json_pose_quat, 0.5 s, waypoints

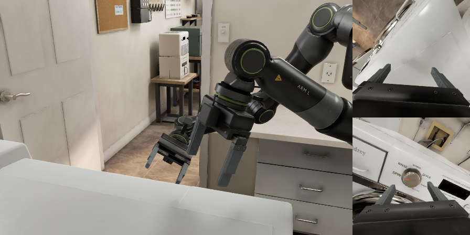R 654 -265 928, 67 69 -26, 71 -51 48, 86. L 679 1 1085, 32 -8 -95, 4 100 -7, 110. Camera 972 467 1373, -42 -85 -33, -90 44 -1
{"right": {"position": [0.654, -0.265, 0.928], "rotation": [0.085, -0.627, -0.487, -0.602], "gripper": 0.086}, "left": {"position": [0.679, 0.001, 1.085], "rotation": [0.160, 0.014, 0.986, -0.038], "gripper": 0.110}}

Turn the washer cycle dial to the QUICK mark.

{"right": {"position": [0.712, -0.211, 0.897], "rotation": [0.076, -0.627, -0.481, -0.608]}, "left": {"position": [0.679, 0.002, 1.085]}}
